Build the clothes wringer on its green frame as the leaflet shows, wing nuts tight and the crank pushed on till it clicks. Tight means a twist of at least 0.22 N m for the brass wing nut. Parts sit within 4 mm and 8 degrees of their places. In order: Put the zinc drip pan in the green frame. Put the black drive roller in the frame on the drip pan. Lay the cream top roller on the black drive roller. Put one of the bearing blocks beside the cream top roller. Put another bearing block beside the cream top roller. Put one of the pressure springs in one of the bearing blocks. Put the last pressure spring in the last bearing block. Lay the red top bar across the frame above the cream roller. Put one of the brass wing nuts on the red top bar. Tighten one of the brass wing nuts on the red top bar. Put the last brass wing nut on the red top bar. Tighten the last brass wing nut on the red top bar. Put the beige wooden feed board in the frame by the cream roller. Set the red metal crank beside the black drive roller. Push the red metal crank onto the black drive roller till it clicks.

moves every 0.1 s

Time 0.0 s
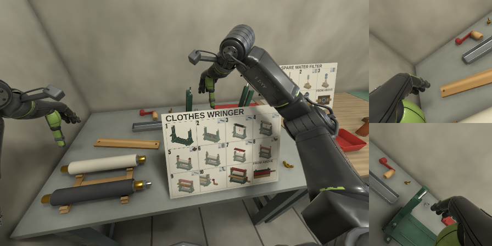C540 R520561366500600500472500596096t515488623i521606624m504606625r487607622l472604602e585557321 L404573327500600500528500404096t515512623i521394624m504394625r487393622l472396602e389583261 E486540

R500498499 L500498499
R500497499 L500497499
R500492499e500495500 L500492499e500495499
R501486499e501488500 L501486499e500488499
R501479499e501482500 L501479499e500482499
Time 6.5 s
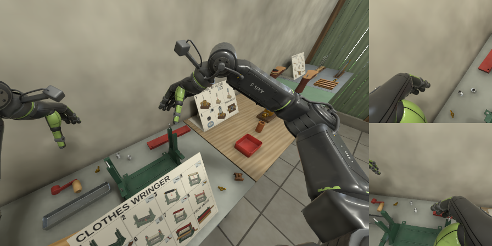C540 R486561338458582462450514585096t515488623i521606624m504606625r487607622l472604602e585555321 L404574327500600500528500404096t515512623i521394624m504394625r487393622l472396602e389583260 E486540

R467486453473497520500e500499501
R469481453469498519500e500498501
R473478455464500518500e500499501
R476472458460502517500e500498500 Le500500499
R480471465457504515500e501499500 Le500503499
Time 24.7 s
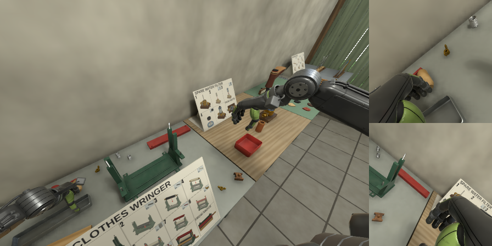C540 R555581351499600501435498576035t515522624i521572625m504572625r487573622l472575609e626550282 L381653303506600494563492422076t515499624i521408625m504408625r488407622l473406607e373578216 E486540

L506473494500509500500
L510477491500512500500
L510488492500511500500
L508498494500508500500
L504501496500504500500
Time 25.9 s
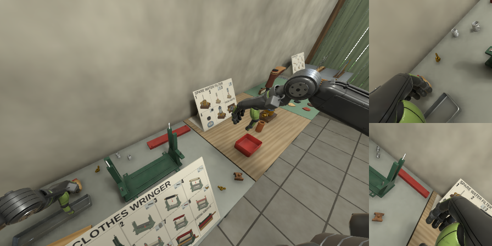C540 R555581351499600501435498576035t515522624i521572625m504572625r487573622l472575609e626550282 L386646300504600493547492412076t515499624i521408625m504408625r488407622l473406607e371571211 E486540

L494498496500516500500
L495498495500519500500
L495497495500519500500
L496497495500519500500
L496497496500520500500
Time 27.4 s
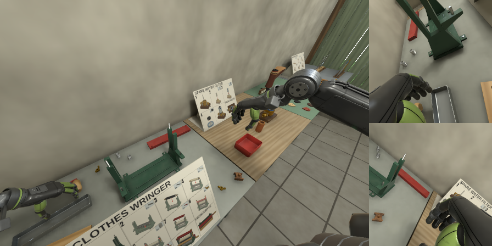C540 R555581351499600501435498576035t515522624i521572625m504572625r487573622l472575609e626550282 L378643294495600493448491415076t515499624i521408625m504408625r488407622l473406607e371566210 E486540

L496497497500520500500
L497497496500519501500
L496497496500519501500
L497497496500519500500e501506511
L496497497500519500500e501505513
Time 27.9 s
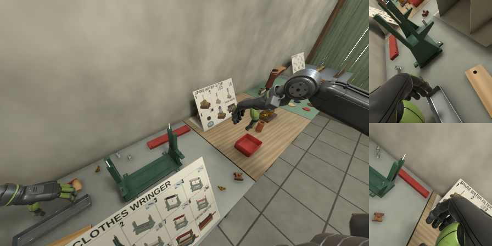C540 R555581351499600501435498576035t515522624i521572625m504572625r487573622l472575609e626550282 L376643293492600495421491440076t515499624i521408625m504408625r488407622l473406607e371570214 E486540

L496498497500519500500e501505514
L496498497500520500500
L497498497500519500500
L497497497500519500500
L496498496499519500500
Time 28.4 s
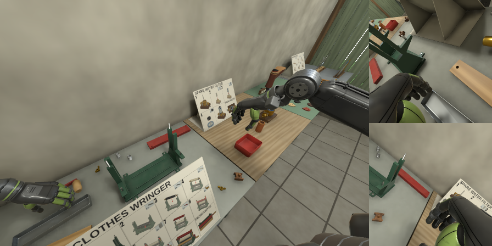C540 R555582351499600501435498576035t515522624i521572625m504572625r487573622l472575609e626550282 L374642292491600499403491475076t515499624i521408625m504408625r488407622l473406607e372572221 E486540

L496498496499519501500
L496499497500519501500
L496499497500519500500
L496499496500519500500
L496499497500519500500
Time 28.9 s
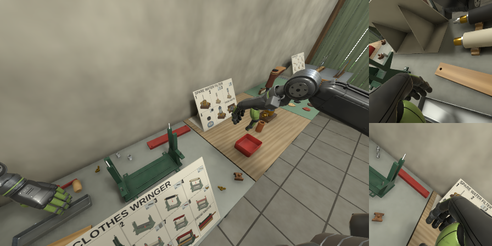C540 R555581351499600501435498576035t515522624i521572625m504572625r487573622l472575609e626550282 L372642290491600502401491511076t515499624i521408625m504408625r488407622l473406607e373575227 E486540

L496499497499519500500
L497500497499519500500
L496500496500519501500
L496501496500519500500
L496501496500519500500
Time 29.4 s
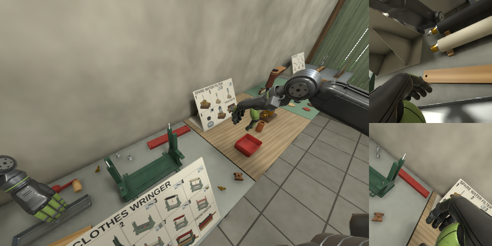C540 R555582351499600501435498576035t515522624i521572625m504572625r487573622l472575609e626550282 L370643288492600504412491546076t515499624i521408625m504408625r488407622l473406607e374576233 E486540

L496501496500518500500
L496501496500518500500
L496502496500517500500
L497503496500514500500
L498504496499510500500
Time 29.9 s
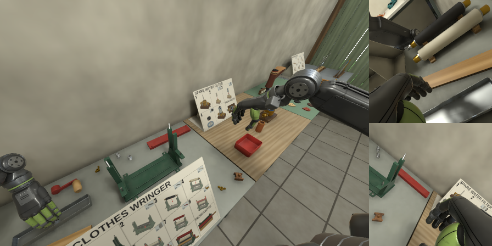C540 R555582351499600501435498576035t515522624i521572625m504572625r487573622l472575609e626550282 L368645287494600506431491571076t515499624i521408625m504408625r488407622l473406607e375577236 E486540

L499503497500506500500
L499500499500502501500
hold
hold
L500511499500499500500e502502504
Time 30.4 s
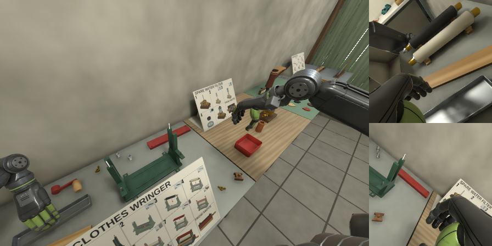C540 R555581351499600501435498576035t515522624i521572625m504572625r487573622l472575609e626550282 L367646286494600506435491575076t515499624i521408625m504408625r488407622l473406607e375577236 E486540

L500522500
L500526500501499500500
L500525499
L500520499
L501515499
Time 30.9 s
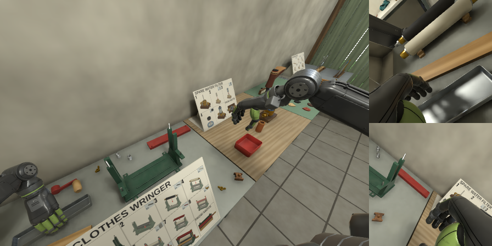C540 R555581351499600501435498576035t515522624i521572625m504572625r487573622l472575609e626550282 L367658287494600506434491574076t515499624i521408625m504408625r488407622l473406607e378582240 E486540

hold
L501501499
L500499499
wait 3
Lt500494500i500505500m500505500r500505500l500504502
hold
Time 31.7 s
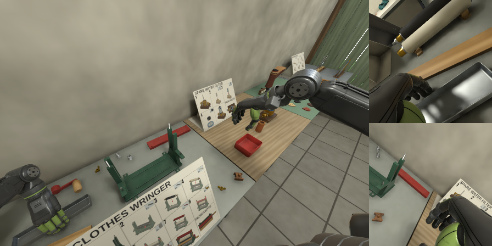C540 R555581351499600501435498576035t515522624i521572625m504572625r487573622l472575609e626550282 L367661286493600507434491574074t515498624i521409625m504409625r488408622l473407608e378583240 E486540

Lt500494500i500505500m500505500r500505500
Lt500495500i500505500m500505500r500505500l500506501
Lt500495500i500505500m500505500r500505500
Lt500495500i500505500m500505500r500505500l500505500
Lt500495500i500505500m500505500r500505500l500503500
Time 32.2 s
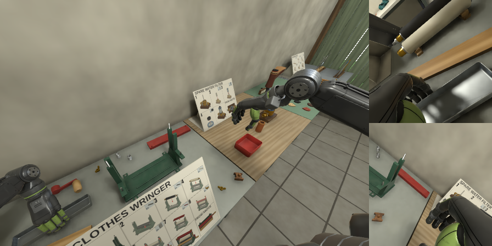C540 R555581351499600501435498576035t515522624i521572625m504572625r487573622l472575609e626550282 L367661286493600507434491574057t515489624i521417625m504417625r488417622l473415610e378583240 E486540

Lt500496500i500505500m500505500r500505500l500504500
Lt500501500i500501500m500501500r500506500l500505500
Lt500489499i500504499m500502499r500504500
Lt501477497i500509499m500504499r500502500
Lt502469494i500514498m500507498r500503499
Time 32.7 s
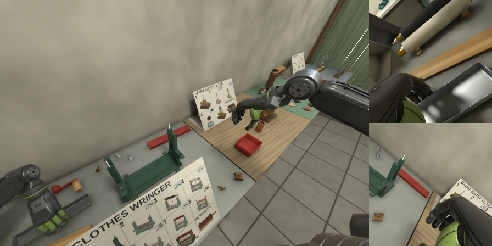C540 R555581351499600501435498576035t515522624i521572625m504572625r487573622l472575609e626550282 L367661286493600507434491574052t515487624i521420625m504420625r488420622l473421609e378583240 E486540

hold
Lt501471493i500517497m500510498l500503500
Li499517498
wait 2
L501486499500499500500
L501471500500497501500
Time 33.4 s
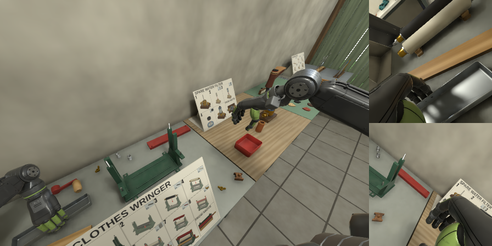C540 R555581351499600501435498576035t515522624i521572625m504572625r487573622l472575609e626550282 L367659286493600506433491574051t516485624i520420625m504420625r487420621l473424609e378582239 E486540

L503459501500491501500
L507452502501485500500
L510452504501482500500
L513456505500481500500e493484491
L515459507500481500500
